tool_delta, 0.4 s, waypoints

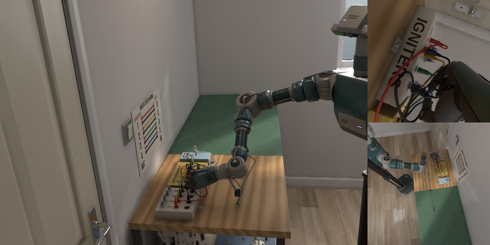R -38 771 1359, -65 37 67, -72 -2 -69, 5, tips 18 32 106, 18 62 108, 7 43 72, -10 40 66, -21 39 59. Base. Camera 851, -3 34 94, 100 8 0

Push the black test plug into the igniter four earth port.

R500500500500500500495t500505500i501495500m500500501r500500499l500500500 B500499500
